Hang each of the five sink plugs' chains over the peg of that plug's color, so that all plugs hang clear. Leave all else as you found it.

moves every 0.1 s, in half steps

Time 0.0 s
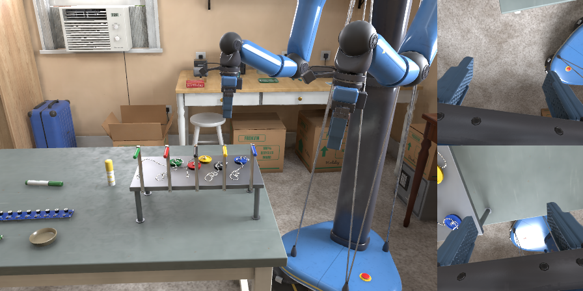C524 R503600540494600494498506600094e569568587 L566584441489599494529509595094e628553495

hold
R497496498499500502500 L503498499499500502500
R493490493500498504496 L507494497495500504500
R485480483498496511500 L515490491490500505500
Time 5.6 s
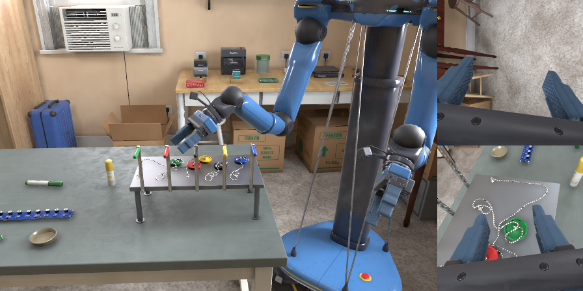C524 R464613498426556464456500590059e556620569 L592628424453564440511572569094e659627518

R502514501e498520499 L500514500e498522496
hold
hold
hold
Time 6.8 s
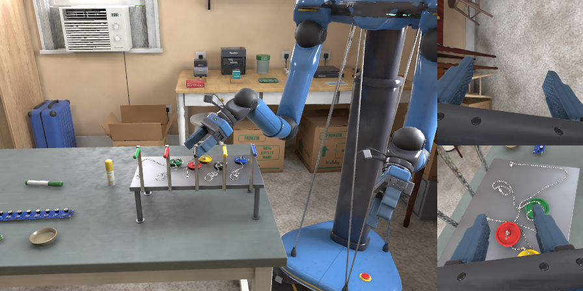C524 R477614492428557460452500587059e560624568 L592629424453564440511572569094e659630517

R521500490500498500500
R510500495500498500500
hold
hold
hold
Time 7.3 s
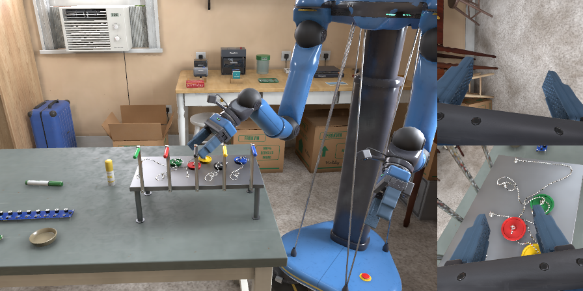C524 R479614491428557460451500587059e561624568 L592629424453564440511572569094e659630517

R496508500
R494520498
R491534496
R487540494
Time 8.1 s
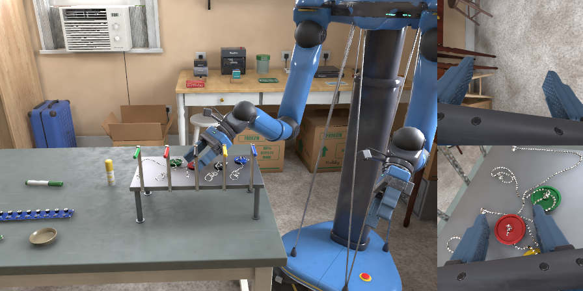C524 R475624489429557460451500587059e562625570 L592629424453564440511572569094e659630517

hold
R502500501500500500478
hold
hold
R500498500
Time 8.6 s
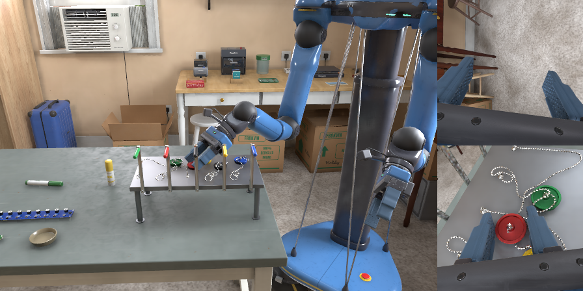C524 R476624489429557460451500587040e562625570 L592629424453564440511572569094e659630517

hold
hold
R500500500500500500496
hold
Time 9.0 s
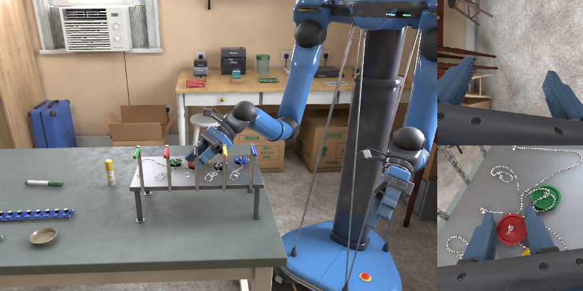C524 R476624490429557460451500587039e562625570 L592629424453564440511572569094e659630517

hold
hold
hold
R499490502496500500500
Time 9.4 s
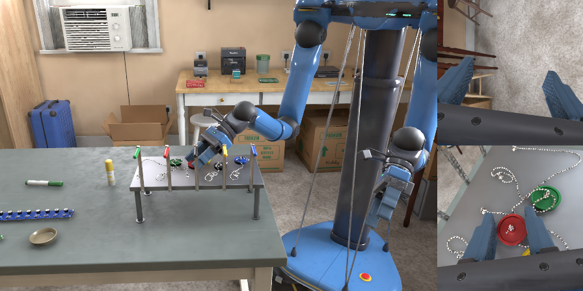C524 R476624490428557460451500587039e562625570 L592629424453564440511572569094e659630517

R497476501492500497500
R494452498485498493500
R489434495482498488500
R481428492478496483500
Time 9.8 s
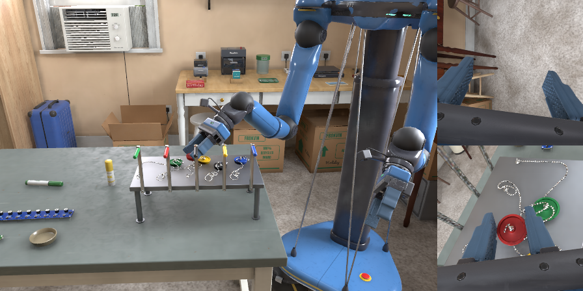C524 R474614489432556453450511586039e558623568 L592629424453564440511572569094e659630517

R473428487476498482500
R468438484475498479500
R467448481476498475500
R464452479477498473500
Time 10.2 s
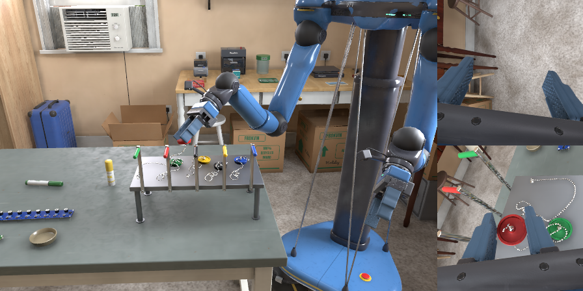C524 R468601485442557442453535581039e547617563 L592629424453564440511572569094e659630517

R458450477477498473500
R457450475477496473500
R458450473477498473500
R462458471479498474500
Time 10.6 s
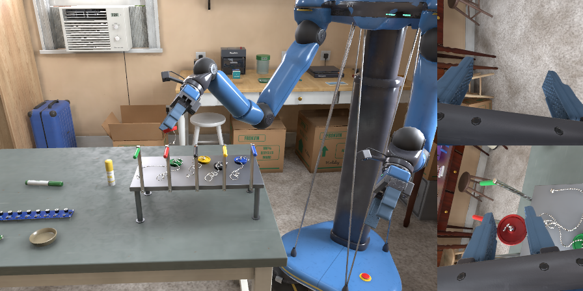C524 R458590480455557431461557572039e534607559 L592629424453564440511572569094e659630517

R470466466479498474500
R478474460480498473500
R483480456484498470500
R489486450487496468500
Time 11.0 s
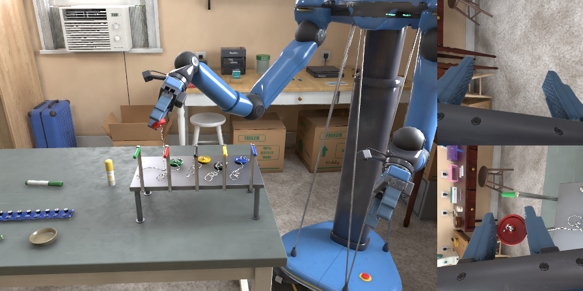C524 R453584471468554422474574562039e525598555 L592629424453564440511572569094e659630517

R494496446490496467500
R499502442490496467500
R504504443489498469500
R504506450491498470500
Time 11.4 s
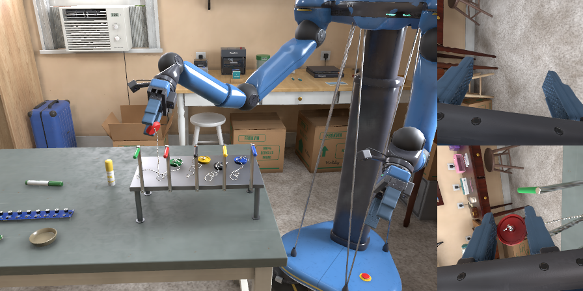C524 R452584459484554417492583556039e520587550 L592629424453564440511572569094e659630517

R501506458492498476500
R501502469495498482500
R502504482498498489500
hold
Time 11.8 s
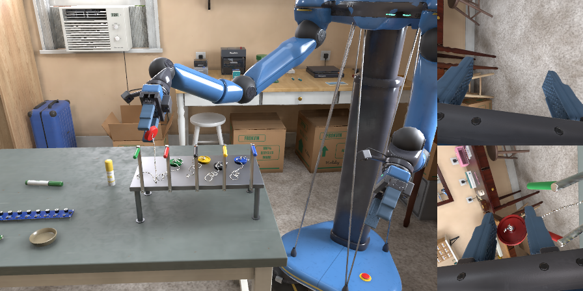C524 R452585452494552415504586551039e517580547 L592629424453564440511572569094e659630517

hold
hold
R500498500
hold
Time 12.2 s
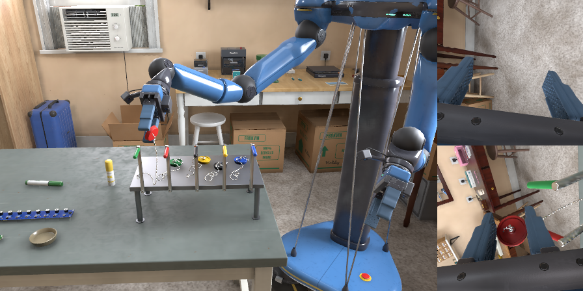C524 R452585452494552415504586551040e517580547 L592629424453564440511572569094e659630517

R509500501
R522502500
R542502501
R561502501
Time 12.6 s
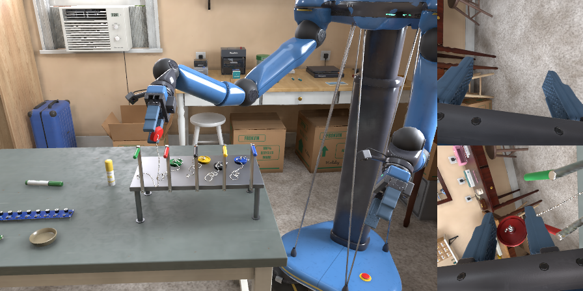C524 R457586452493552415504585552039e520584548 L592629424453564440511572569094e659630517

R567508500
R562512500
R547520502
R526538505500498500500
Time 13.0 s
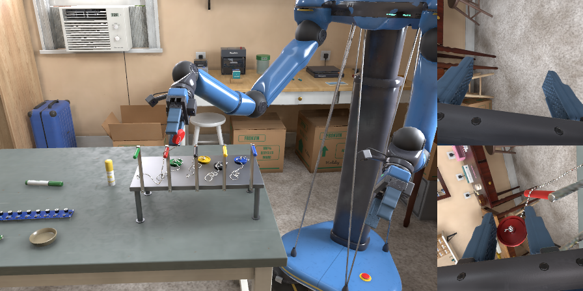C524 R470588452493552415504585552039e527595549 L592629424453564440511572569094e659630517

R511560502498496499500
R502580504498494499500
R501586506500496500500
R501580506502496501500
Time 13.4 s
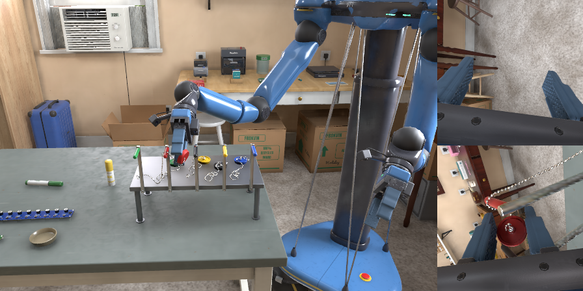C524 R471602453496551414503586551039e531601552 L592629424453564440511572569094e659630517

R501574506
R500568504
R500554504
R500534500
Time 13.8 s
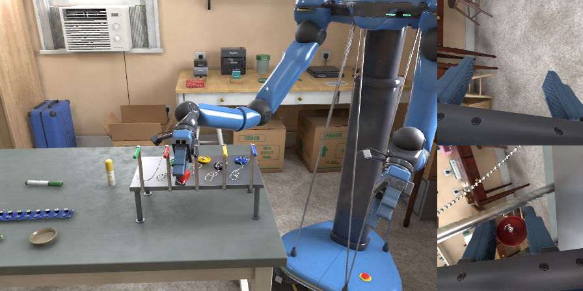C524 R471619454497552414502586552039e533604555 L592629424453564440511572569094e659630517

R500518500
R500506500
hold
hold
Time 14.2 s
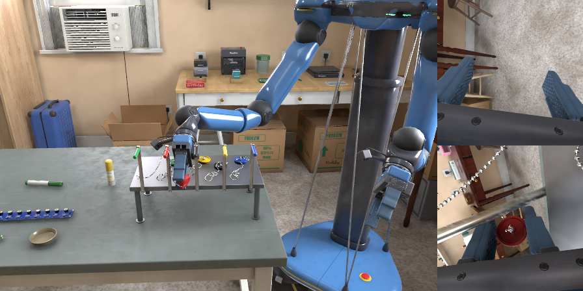C524 R471621454497552414501586552039e533604555 L592629424453564440511572569094e659630517

R500500500500500500510
R500498500500500500509
hold
hold
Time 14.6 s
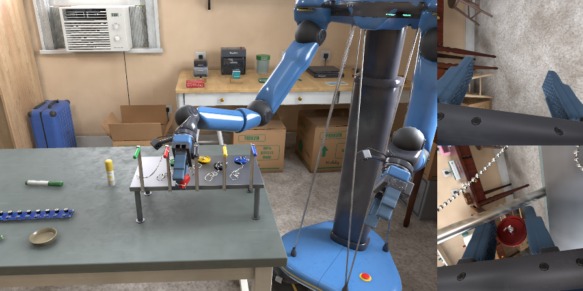C524 R471621454497552415501586552039e533604555 L591629424453564440511572569094e659630517

R502500501
R499500502
hold
R500496504
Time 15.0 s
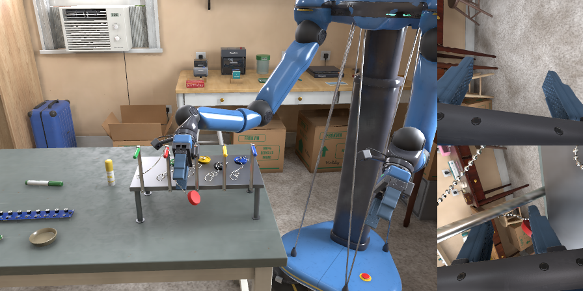C524 R471621454497552415502585552048e533605555 L592629424453564440511572569094e659630517

R501488513
R502474530
R501460546
R501450560
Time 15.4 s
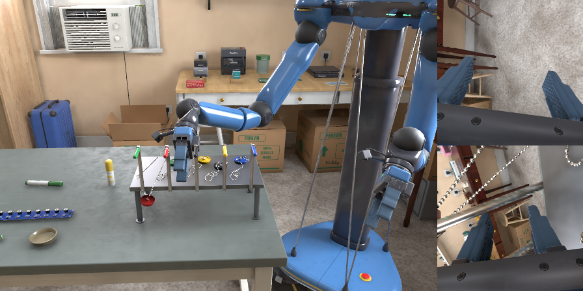C524 R471616460497552415502585552048e534607558 L592629424453564440511572569094e659630517

R502442570
R499450564504500505500
R496470547511500516503
R494484532515500524500
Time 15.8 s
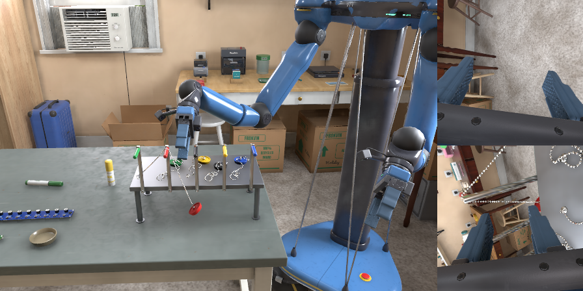C524 R471606473493555417497584555048e534610563 L592629424453564440511572569094e659630517

R494490524519502526504
R495494523520502527500
R494494524520502527500
R492494523519502526500
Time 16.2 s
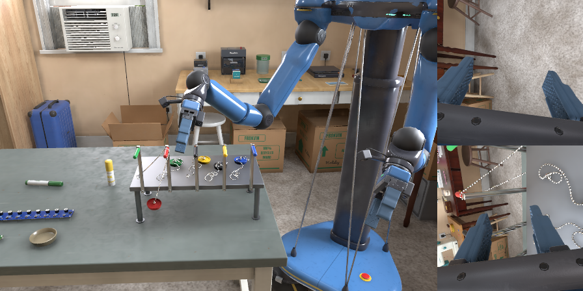C524 R470605479480563425481572566052e536610562 L592629424453564440511572569094e659630517

R492496523518502528504
R492500523519502529500
R493502522520502527500
R493502522520502527500
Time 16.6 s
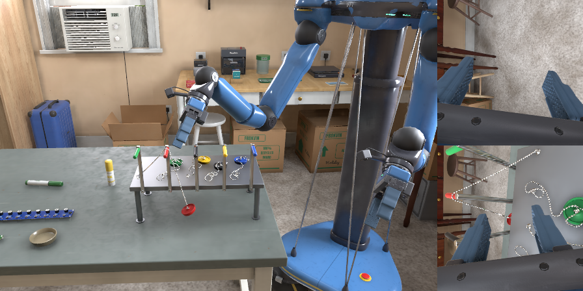C524 R468604484465568435468557576056e539612562 L592629424453564440511572569094e659630517

R491504521519502529500
R493506522519502529500
R493510526519502526500
R491514528519502526500
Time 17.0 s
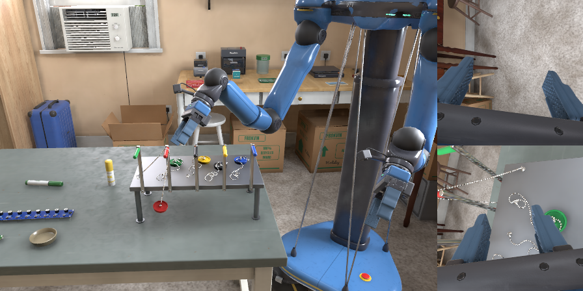C524 R466606489450567446459537584056e543615563 L592629424453564440511572569094e659630517

R491518528519502529500
R491520528519502529500
R493522526520502527500
R495522523519502526500
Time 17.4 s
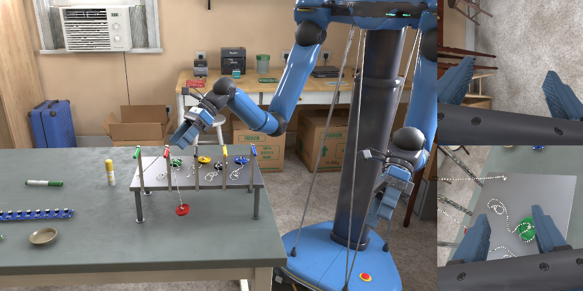C524 R464610495435562456455515588056e550619566 L592629424453564440511572569094e659630517

R494518520515502524500
R495514516511502516500
R498510511508500510500
R500506504504500505500
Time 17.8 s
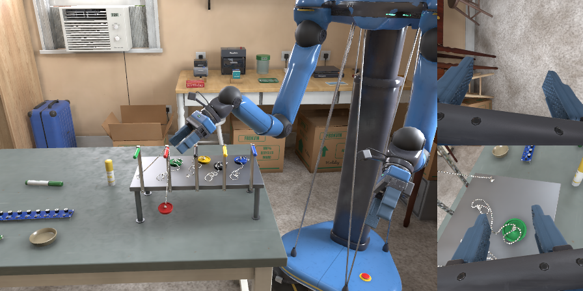C524 R463614498427557462454501589056e555622569 L592629424453564440511572569094e659630517

R499502502501500503500
hold
hold
hold
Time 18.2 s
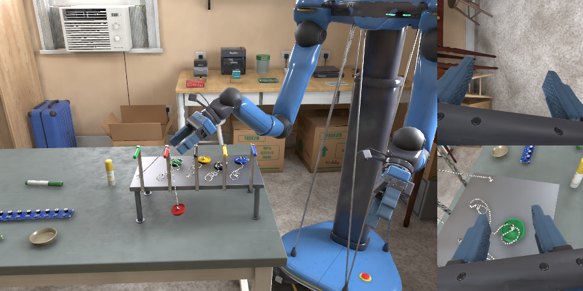C524 R463614499426556462454500589056e555622569 L592629424453564440511572569094e659630517

hold
hold
hold
hold
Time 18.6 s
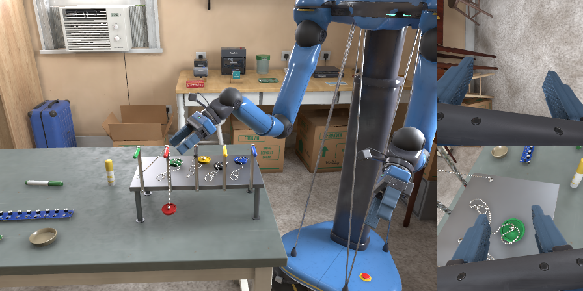C524 R463614499426556462454500589056e555622569 L592629424453564440511572569094e659630517

hold
hold
hold
hold
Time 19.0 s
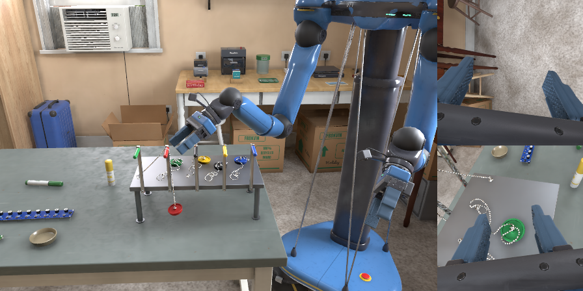C524 R463614499426556462454500589056e555622569 L592629424453564440511572569094e659630517

hold
hold
hold
hold
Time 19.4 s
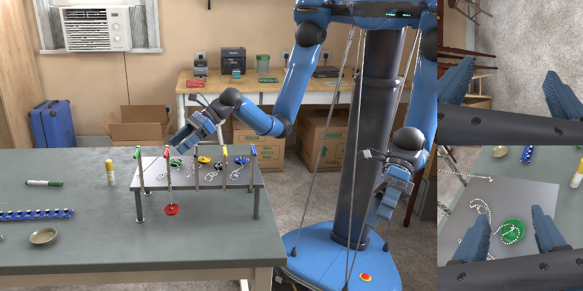C524 R463614499426556462454500589056e555622569 L592629424453564440511572569094e659630517

hold
hold
hold
hold
